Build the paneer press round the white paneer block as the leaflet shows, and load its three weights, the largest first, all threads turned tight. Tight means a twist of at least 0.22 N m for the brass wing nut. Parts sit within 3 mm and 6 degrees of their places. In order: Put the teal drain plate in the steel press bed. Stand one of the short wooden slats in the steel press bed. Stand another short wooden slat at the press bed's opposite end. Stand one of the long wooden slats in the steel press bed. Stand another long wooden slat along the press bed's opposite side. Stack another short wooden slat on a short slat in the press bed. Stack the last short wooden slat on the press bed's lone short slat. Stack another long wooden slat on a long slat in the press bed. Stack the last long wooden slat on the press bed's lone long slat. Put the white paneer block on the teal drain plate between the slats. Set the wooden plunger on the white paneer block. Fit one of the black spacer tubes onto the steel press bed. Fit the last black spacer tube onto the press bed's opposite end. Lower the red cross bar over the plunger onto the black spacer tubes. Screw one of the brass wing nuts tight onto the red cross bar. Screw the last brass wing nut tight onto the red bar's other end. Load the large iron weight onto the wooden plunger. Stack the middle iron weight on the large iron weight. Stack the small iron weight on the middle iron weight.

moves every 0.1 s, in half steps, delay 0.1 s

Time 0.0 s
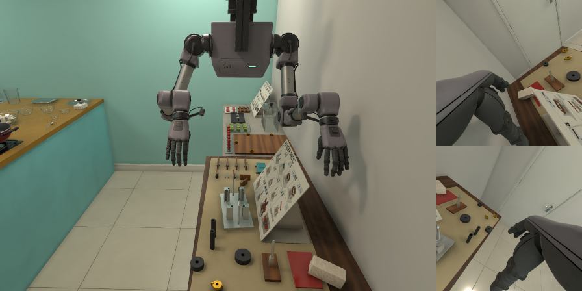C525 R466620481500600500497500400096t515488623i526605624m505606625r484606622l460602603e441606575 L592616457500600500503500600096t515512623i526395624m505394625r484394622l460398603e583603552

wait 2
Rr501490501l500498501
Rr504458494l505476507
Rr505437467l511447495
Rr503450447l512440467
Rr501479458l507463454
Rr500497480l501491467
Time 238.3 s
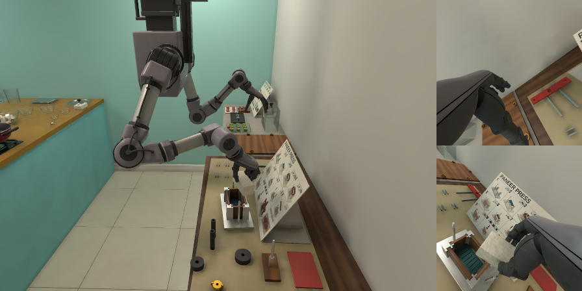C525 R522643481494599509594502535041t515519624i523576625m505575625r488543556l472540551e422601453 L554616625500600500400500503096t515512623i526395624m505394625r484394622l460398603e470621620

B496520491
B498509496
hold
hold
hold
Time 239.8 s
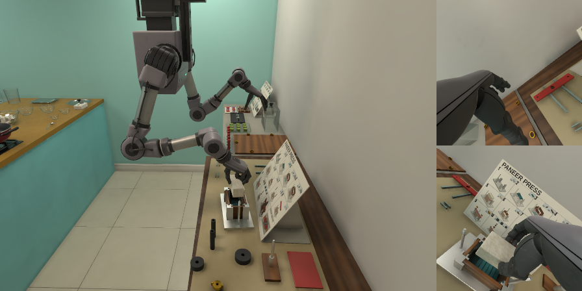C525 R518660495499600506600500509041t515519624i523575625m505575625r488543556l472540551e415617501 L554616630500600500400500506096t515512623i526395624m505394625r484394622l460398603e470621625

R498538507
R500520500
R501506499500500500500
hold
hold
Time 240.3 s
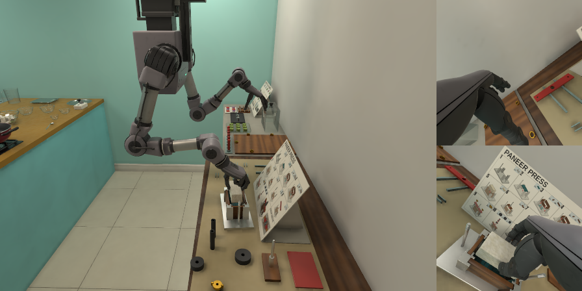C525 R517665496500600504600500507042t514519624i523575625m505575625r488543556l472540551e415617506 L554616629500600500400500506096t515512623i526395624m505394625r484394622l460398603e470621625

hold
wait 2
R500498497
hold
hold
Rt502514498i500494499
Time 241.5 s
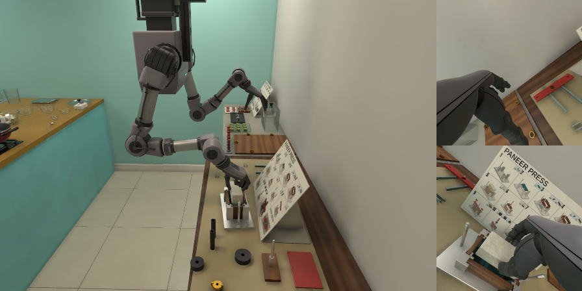C525 R518666496499600504600501507041t515519624i523576625m505575625r488543556l472540551e415617506 L554616629500600500400500506096t515512623i526395624m505394625r484394622l460398603e470621625

R501510499
R501510499
R500518500
R500526500
R500530500
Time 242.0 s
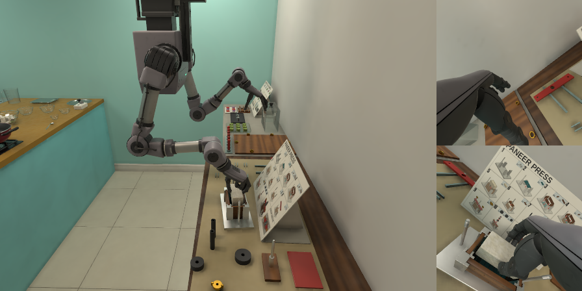C525 R519671496499600503600501507041t515519624i523576625m505575625r488543556l472540551e417618507 L554616629500600500400500506096t515512623i526395624m505394625r484394622l460398603e470621625

R500528500
R500520500
hold
hold
hold
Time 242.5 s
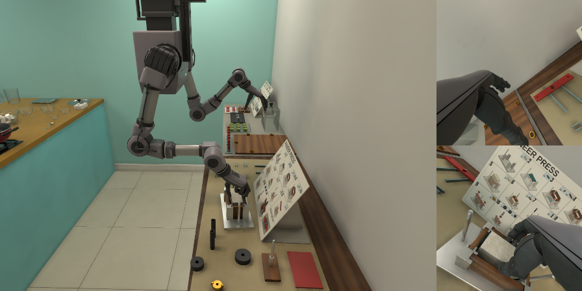C525 R519675496499600503600501507041t515519624i523576625m505575625r488543556l472540551e417618507 L554616629500600500400500506096t515512623i526395624m505394625r484394622l460398603e470621625

R500500500t501507499i500497500m500497499
Rt501500500i500499500m500499500
Rt500499500i500501500m500501500
hold
Rt499500500i500501500m500501500
Rt500499500i500502500m500502500
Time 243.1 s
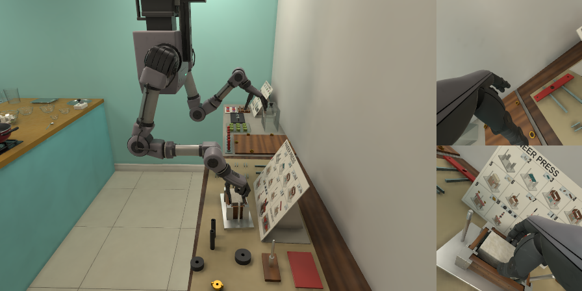C525 R519675496499600503600501507045t516517625i523577625m505576625r488543556l472540551e417618507 L554616629500600500400500506096t515512623i526395624m505394625r484394622l460398603e470621625

Rt500495500i501506500m500506500
Rt500490500i501510500m500510500r500498504l500499504
Rt499485500i501516500m500514500r500499505
R500502500t499481499i502520499m500517500r500499505l500499505
Ri501514498m500520499r500499505l500499504
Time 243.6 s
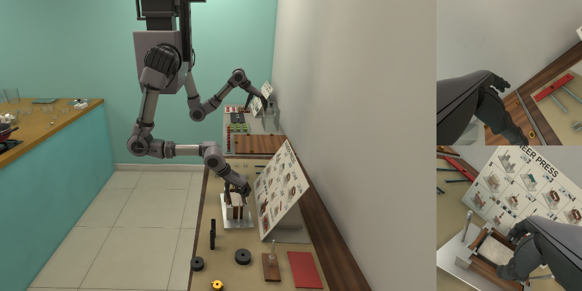C525 R518675496499600503600501507066t515505625i524590626m505582624r488542560l473539555e417618507 L554616629500600500400500506096t515512623i526395624m505394625r484394622l460398603e470620625

Rt500492500i501508500m500523499r500499504l500499504
Rt501494500i500504501m500519498r500499504
Rt501492500i501506500m500508501
R500500500t500503500i500496500m500493501
R504502504497500500500t500509500i499491500m500486501
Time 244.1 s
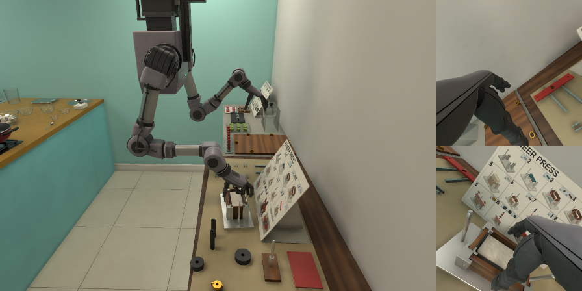C525 R519675496499600503600501507096t515491624i526604625m505609624r489540566l473538559e417618507 L554616629500600500400500506096t515512623i526395624m505394625r484394622l460398603e470621625

R507504507493500498500t500513501i499488501m500487501
R504504507t500512500i499490500m500490500
Rt500511500i499490500m500490500
Rt500514500i499490500m500489500
Rt500508501i499490500m500489501
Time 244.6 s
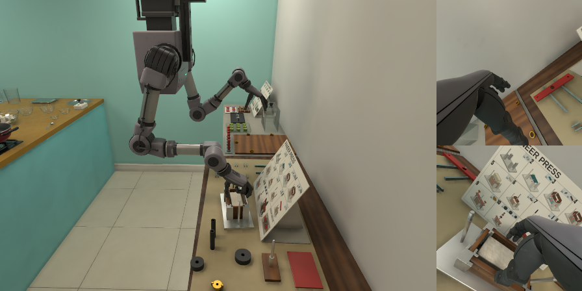C525 R519676496499600500600501507067t515505624i524587625m505588625r489540566l473538559e418618511 L554616629500600500400500506096t515512623i526395624m505394625r484394622l460398603e470620625

Rt500501500i500501500
Rt501506500i500500499m500500499
Rt501510500i500500499m500500499r500500498l500500498
Ri500498500r500500497
Rr500500497l500500497
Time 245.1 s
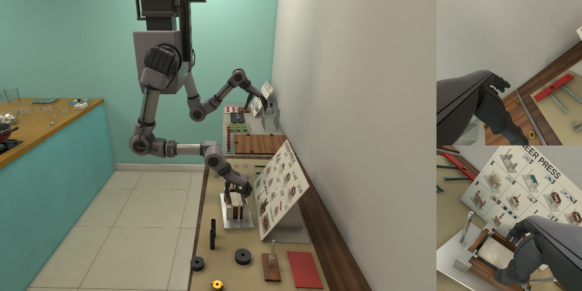C525 R519675496499600500600501507063t515506624i524584625m505584625r489540565l473538558e418618511 L554616629500600500400500506096t515512623i526395624m505394625r484394622l460398603e470621625

R500510500r500500497
R500516500r500501498l500500498
R499524501501498499500
R496528501r500500499
R492528500
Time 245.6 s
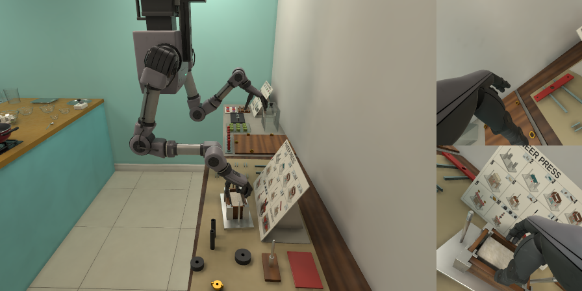C525 R520676496500600500600500507065t515503624i524583625m505584624r488541561l473538555e418618511 L554616629500600500400500506096t515512623i526395624m505394625r484394622l460398603e470620625

R487528498t500514500i500499500m500499500r500500499l500501499
R485526495t500515500i500498500m500498500r500501498
R483526494t500511501i500499501m500499501l500501499
R483522494r500500499
R483518494t499511500i500497500
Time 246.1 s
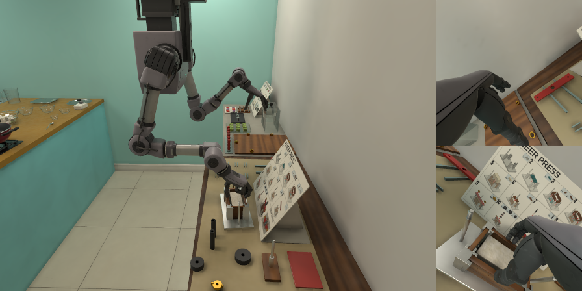C525 R519676496500600501600500507065t516505624i524585625m505585625r488542559l473539554e417618509 L555616629500600500400500506096t515512623i526395624m505394625r484394622l460398603e470621625

R486512494t499511500i500495500m500496500
R489506494t499512500m500494500l500500499
R490506495t499512500i500494500r500501499
Rt499512499m500491499r500501498l500500498
Rt499513499i499492500l500501498
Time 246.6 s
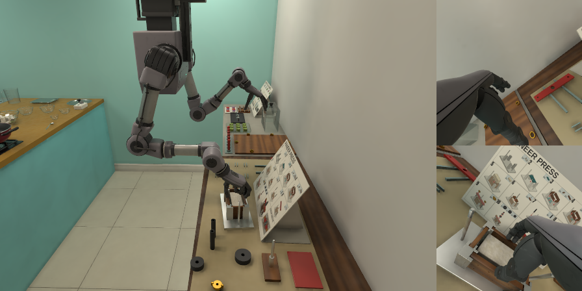C525 R518675495501600501600499507063t517510625i524587625m505589625r488542558l472539552e416618508 L554616629500600500400500506096t515512623i526395624m505394625r484394622l460398603e470621625

Rr500501498
R494506497499500501500
hold
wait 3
R499508501l500500499
R503508506497500503500
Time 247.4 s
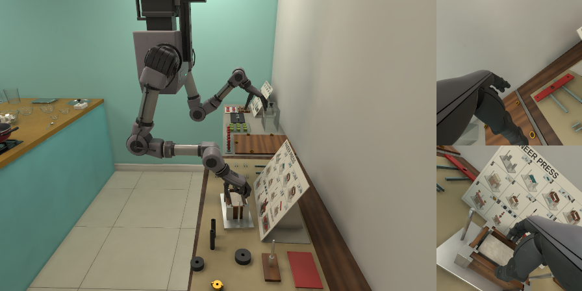C525 R518676495501600500600499507063t517509625i524586626m505589625r488543556l472540551e416618509 L554616629500600500400500506096t515512623i526395624m505394625r484394622l460398603e470620625

hold
Rt499514499
hold
R497508503500498503500
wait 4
R500514506
R498520507
R500526508503498503500
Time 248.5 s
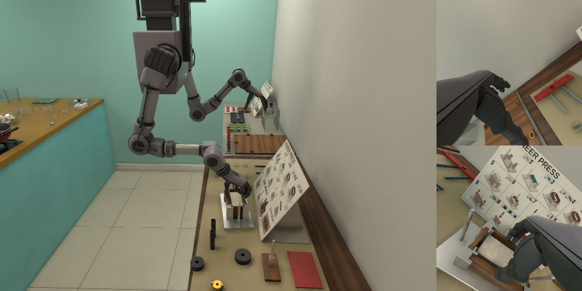C525 R519676496500600499600500507063t516507624i524583625m505586625r488543556l472540550e417618511 L554616629500600500400500506096t515512623i526395624m505394625r484394622l460398603e470620625

R497532508
R491532505
R487532501
R485532498
R483530497
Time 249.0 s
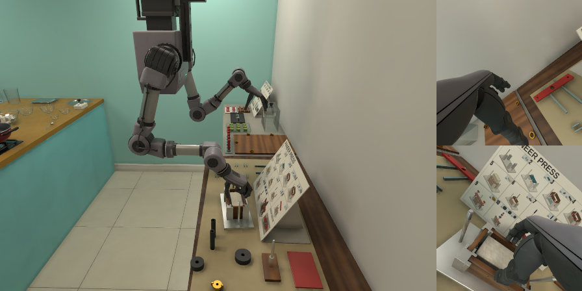C525 R520676496501600500600499507063t516504624i524581625m505584625r488543556l472540550e417618510 L554616629500600500400500506096t515512623i526395624m505394625r484394622l460398603e470620625

R482528495
R483522497
R485516495498498504500
R486510497
R489508497
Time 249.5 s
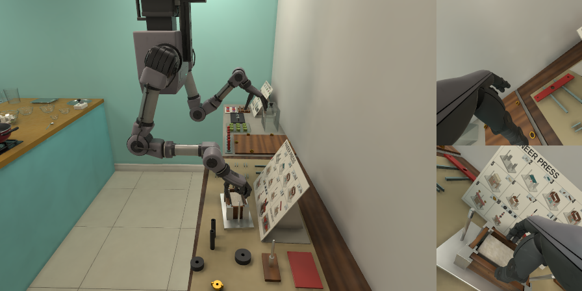C525 R518676496500600501600499508063t517509624i524586625m505588625r488543556l472540550e416618509 L555616629500600500400500506096t515512623i526395624m505394625r484394622l460398603e470621625

hold
hold
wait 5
R496510501
R498510504498498504500
R500510506
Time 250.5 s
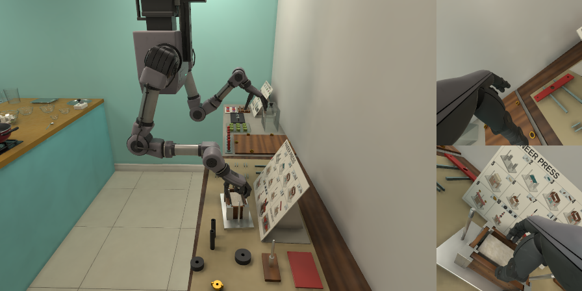C525 R518676496500600500600500508063t517509625i524586626m505588625r488543556l472540550e416618509 L554616629500600500400500506096t515512623i526395624m505394625r484394622l460398603e470620625

hold
hold
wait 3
R497518506
R497524508
R497528508501496504500
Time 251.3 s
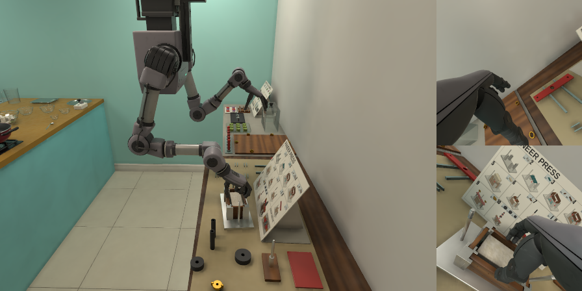C525 R519676496500600499600500508063t516506624i524583625m505585625r488543556l472540550e417618511 L554616629500600500400500506096t515512623i526395624m505394625r484394622l460398603e470620625

R494534508
R490534507
R486534502501498504500
R483534499
R480534496
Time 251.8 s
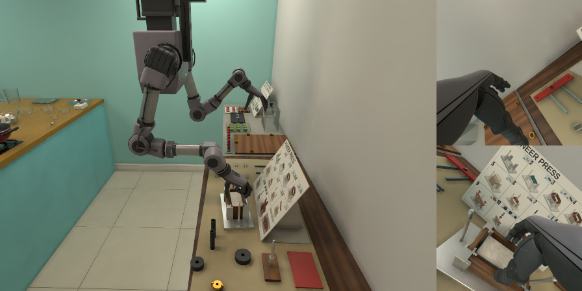C525 R520676496501600500600499508063t516505624i524582625m505584625r488543556l472540550e417618510 L555616629500600500400500506096t515512623i526395624m505394625r484394622l460398603e470620625

R480530496
R480526496
R483518497
R486512497
hold
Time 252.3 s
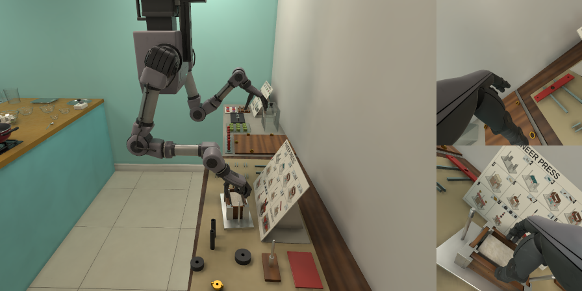C525 R518676496501600501600499509063t517509624i524586625m505588625r488543556l472540550e416618508 L555616629500600500400500506096t515512623i526395624m505394625r484394622l460398603e470621625

R489512497
hold
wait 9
R493504498
R497496500
R501490501499500501500
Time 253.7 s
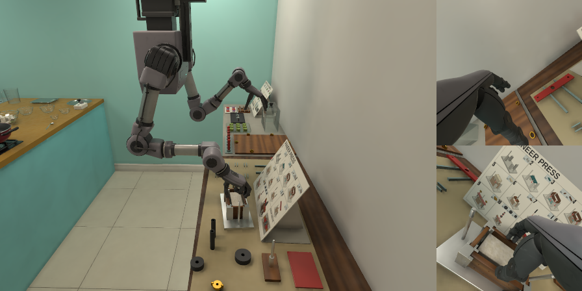C525 R518675496500600500600500509063t517510625i524587626m505589625r488543556l472540550e416618508 L554616629500600500400500506096t515512623i526395624m505394625r484394622l460398603e470621625

R504488502t499510499i500493499
R506492503t500509498i499492499m500491499
R504496502t499497501i500499500m500500501r501497510l501497509
Rt499499501i500497500m500498501
Rt500501501i500496500m500497501
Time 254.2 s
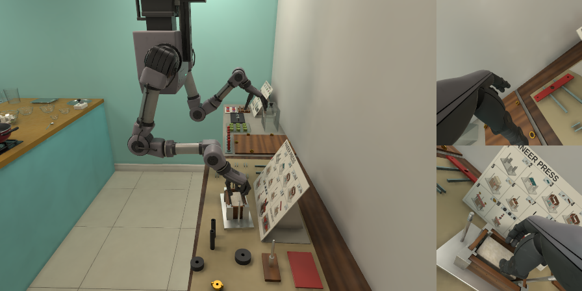C525 R519673496500600500600500509040t515521624i523576625m505578625r489540564l473537557e417618509 L554616629500600500400500506096t515512623i526395624m505394625r484394622l460398603e470621625

Rt500507500i499491500m500492500
Rt500510500i499490500m500490500
Rt500505500i499490500m500489500
Rt500503500i500496500m500495500
Rt500503500i500496500m500495500
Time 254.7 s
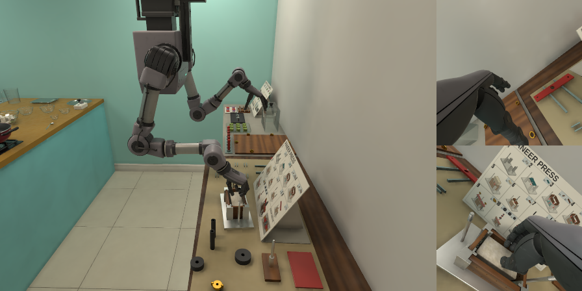C525 R519673496500600500600501509018t515530624i522563625m505564625r489540566l473537559e417618509 L554616629500600500400500506096t515512623i526395624m505394625r484394622l460398603e470621625

Rt500502500i500499500m500499500
Rt501508498i500496499m500496498r500500498l500501498
Rt500501500i500499500m500498500r500500501l500501500
R501510501t500502500i500499500m500498500r500499500
R501520504501498499500t499497501i500501501m500501501r500500501l500500501
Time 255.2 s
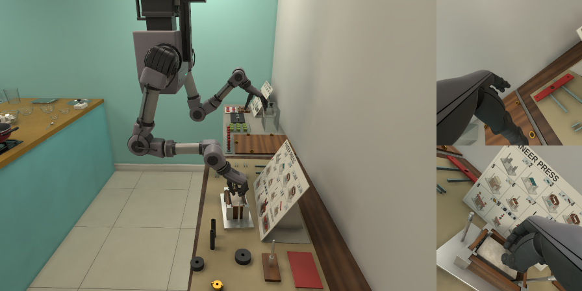C525 R519674496499600500600501509011t515534624i522560625m505561625r489540566l473538559e417618509 L554616629500600500400500506096t515512623i526395624m505394625r484394622l460398603e470621625

R501522504m500500501
R501520501
R499514499
R496510496
R490510493m500501500
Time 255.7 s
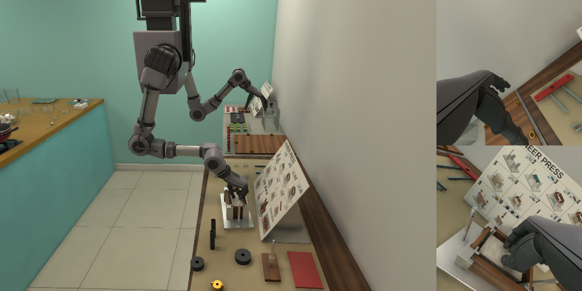C525 R519678496501600501599499510012t515533624i522561626m505560625r489540566l473538559e417618509 L554616629500600500400500506096t515512623i526395624m505394625r484394622l460398603e470620625

R489508491
R490504493m500502500
R493498496m500501500
R494492497
R497484497
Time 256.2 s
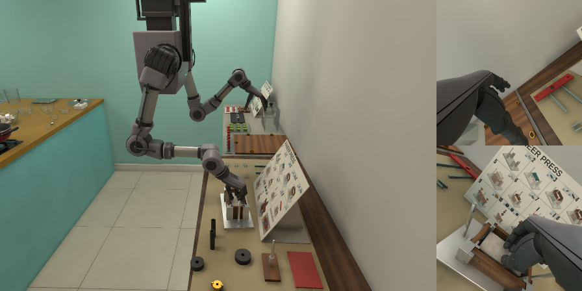C525 R517678495500600501599500510013t515533624i522561626m505561625r489540566l473538559e416618507 L554616629500600500400500506096t515512623i526395624m505394625r484394622l460398603e470621625

hold
R500494500
hold
hold
R500484500t500499500i500501500m500501500
R500466500t500495500i500505500m500504500
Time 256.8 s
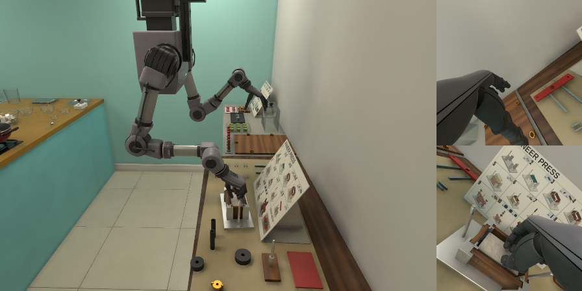C525 R517675495500600501599500510014t515533624i522561626m505561625r489540566l473538559e415617506 L554616629500600500400500506096t515512623i526395624m505394625r484394622l460398603e470621625

R501452499t500492500i501508500m500508500
R503444494500502500500t500490500i501510500m500510500
R509432475503506500500t500492500i501508500m500508500
R516430452506510500500
R525444427508516500500
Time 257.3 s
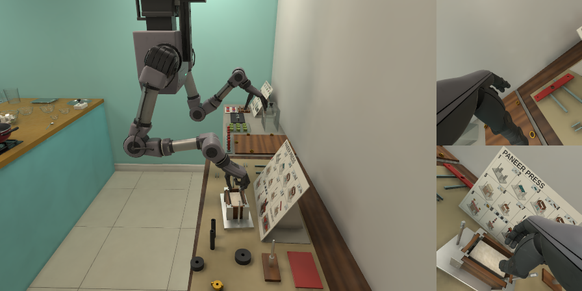C525 R518661491500600502600500507036t515522624i523573626m505572625r489540566l473538559e414617502 L554616630500600500400500506096t515512623i526395624m505394625r484394622l460398603e470621625

R531466411511520500500
R533484401514524500500
R533494395513524499500
R535500399513524499500
R535502399511524498500
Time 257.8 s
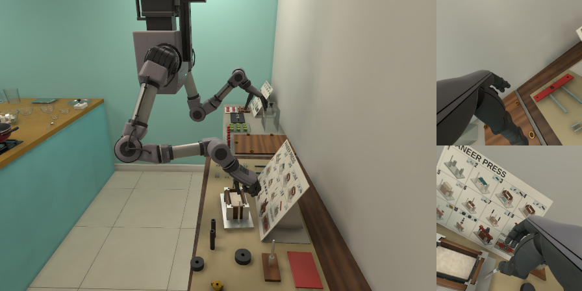C525 R528655465501599514599501486038t515521624i523574626m505573625r489540566l473538559e421603460 L554616629500600500400500506096t515512623i526395624m505394625r484394622l460398603e470621625

R533500398511524498500
R532502399513524496500
R533502398512524495500
R533500398512524495500
R533500398510526496500
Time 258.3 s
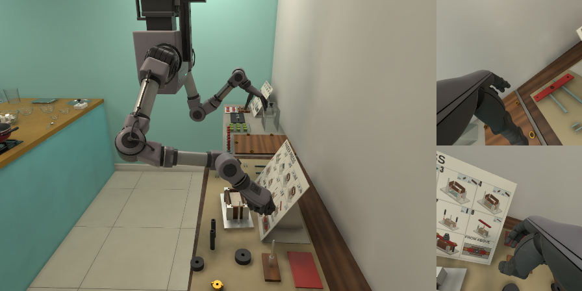C525 R536655441508597523594500467038t515521624i523574626m505573625r489540566l473538559e428593447 L554616629500600500400500506096t515512623i526395624m505394625r484394622l460398603e470621625

R532502399510526496500
R530506406509524495500
R526510416507520493500
R517520445504512496500
R508528476501506499500
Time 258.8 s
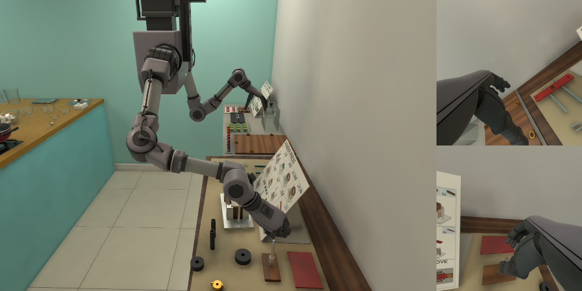C525 R544656418517594530586500449038t515521624i523574626m505573625r489540566l473538559e439591443 L554616629500600500400500506096t515512623i526395624m505394625r484394622l460398603e470621625

R502524496
hold
hold
hold
hold
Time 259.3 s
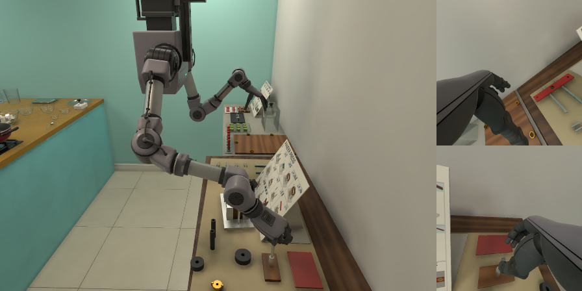C525 R545659416518594530585500447038t515521624i523574626m505573625r489540566l473538559e442594445 L554616629500600500400500506096t515512623i526395624m505394625r484394622l460398603e470621625

hold
R497520503
R496542507
R496568507
R500580503
R500582500
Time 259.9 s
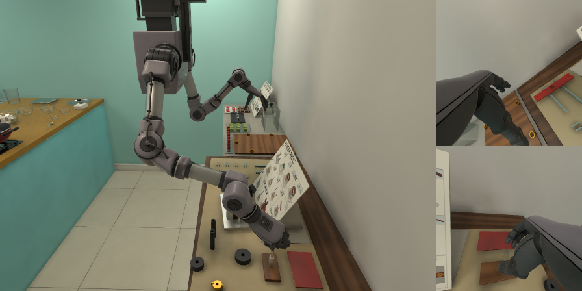C525 R544670417518594530585501448038t515521624i523574626m505573625r489540566l473538559e446600452 L554616629500600500400500506096t515512623i526395624m505394625r484394622l460398603e470621625

R500572500
R500556500
R500542500
R500524500
hold
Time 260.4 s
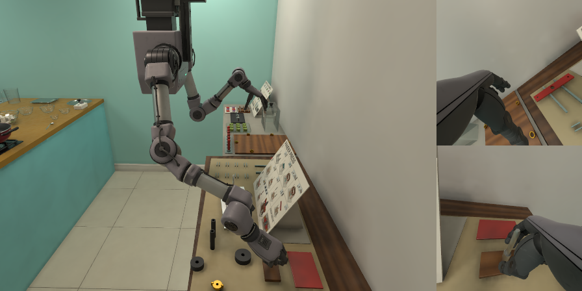C525 R544685417518594530585500448038t515521624i523574626m505573625r489540566l473538559e455604457 L554616629500600500400500506096t515512623i526395624m505394625r484394622l460398603e470621625

hold
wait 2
Rt500503500i500498500m500498500
Rt500506500i499494500m500495500
Rm500495500
Rt500505500i499494500m500495500
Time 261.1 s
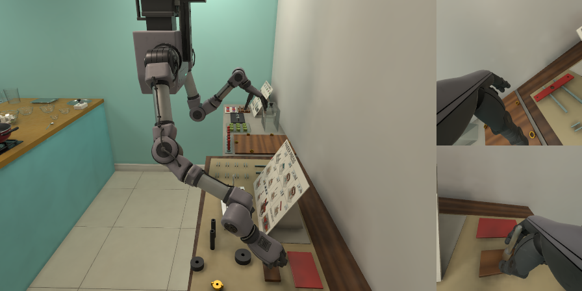C525 R544685417518594530585500447030t515525624i523570626m505570625r489540566l473538559e454604458 L554616629500600500400500506096t515512623i526395624m505394625r484394622l460398603e470621625

Rt500504500i499494500m500495500
Rt500504500i499494500m500495500
Rt500504500i499494500m500495500
Rt500504500i499494500m500495500
Rt500504500i499494500m500495500
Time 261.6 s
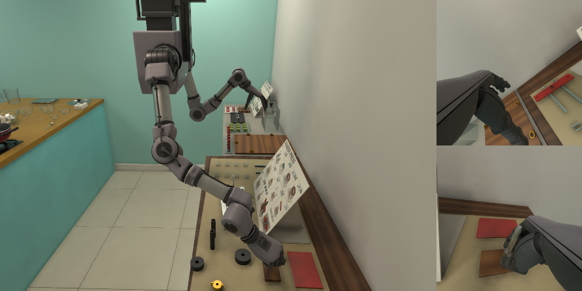C525 R544685417518594530585500447016t515531624i522561626m505562626r489540566l473538559e454604457 L554616629500600500400500506096t515512623i526395624m505394625r484394622l460398603e470621625

Rt500504500i500498499m500494500
Rt501505498i500496498m500498498
Rt502513496i499492497m500494497r500500498l500500498
Rt502516494i499490497m500493496r500500497
Rr500500497l500500497
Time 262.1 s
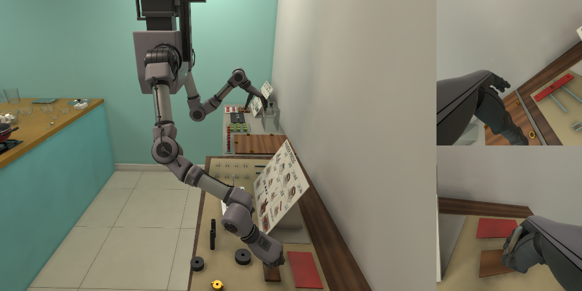C525 R544685417518594530585500447010t515533624i521558626m505559625r489540564l473538558e455604458 L554616629500600500400500506096t515512623i526395624m505394625r484394622l460398603e470621625

R499496499t501516495m500492497r500500497
R499482499r500500497l500500498
R501468499t502517495i499490497r500500497l500500498
R501462499t503517494m500492496r500500497l500500498
R500464500t503518493i499489496m500491495r500501497l500501498
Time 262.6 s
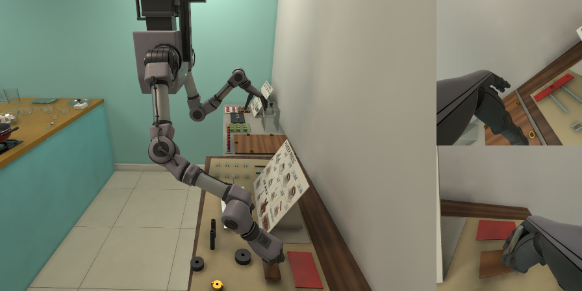C525 R544680417518594529585500447010t514534624i521558626m505559625r489540560l473538554e451603456 L554616629500600500400500506096t515512623i526395624m505394625r484394622l460398603e470621625

R500476500t503520492i499488495m500490495r500501497l500501498
Rt503522492m500490495l500501498
Rr500501499l500501498
Rr500501499
R500496500r500501499l500501499
R500478500
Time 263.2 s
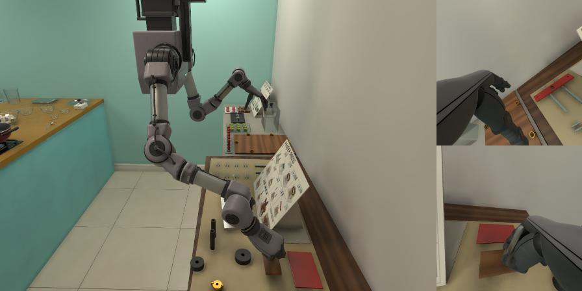C525 R544677417518594530585500447009t515534624i521557626m505559625r488542556l472540551e449602454 L554616629500600500400500506096t515512623i526395624m505394625r484394622l460398603e470621625

R499456499
R499428499
R497410506
R491404528
R483414555500498500500
